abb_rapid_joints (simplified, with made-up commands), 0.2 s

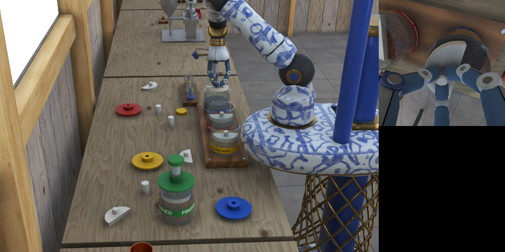R joints 22 49 -57 103 46 69 10, 272 -361 944, -1 21 -98, -31 -93 -20, 9, tips 0 -12 146, 11 6 146, -11 7 146. Torso joints 576. Base. Camera 472 1508 1749, -4 -88 -47, -100 5 0
MoveAbsJ [21.9,48.6,-57.4,103.0,46.2,69.0,9.5], v10, fine, tool0;
g_MoveTo 9.2;
Set_thumb [0.0,-12.2,145.8];
Set_index [10.8,6.3,145.7];
Set_middle [-11.3,6.7,145.6];
Set_torso [576.3];
Set_base [0.0,0.0,0.0];

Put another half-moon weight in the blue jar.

MoveAbsJ [22.8,49.9,-55.9,103.4,47.5,67.4,8.6], v80, fine, tool0;
g_MoveTo 7.2;
Set_thumb [0.0,6.7,135.0];
Set_index [-11.3,-8.5,128.7];
Set_middle [11.8,-6.3,128.3];
Set_base [0.0,-0.1,0.0];
